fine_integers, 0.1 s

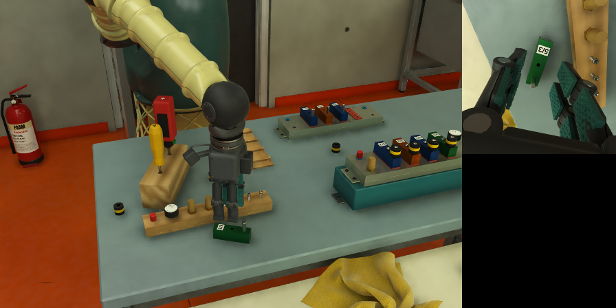R 953 -107 89, 0 0 -100, -86 50 0, 42. Base. Camera 1681 -320 677, -82 25 -52, 30 95 -2
95332,-10741,8928,15619,-27230,-25,4240,0,0,0

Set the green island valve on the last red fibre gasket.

95435,-10560,8294,15500,-27297,-31,4241,0,1,-2
